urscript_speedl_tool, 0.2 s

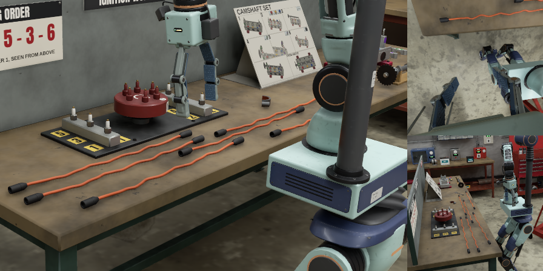R 8 393 1261, 12 99 2, 51 -8 86, 96. Base. Camera 659, 2 35 94, 100 -5 0

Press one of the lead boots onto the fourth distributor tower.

speedl(in_tool([0.132, 0.181, 0.083, -0.27, -0.33, -0.54]), a=5)
rq_move(137)
set_base([0.000, 0.000, 0.00])
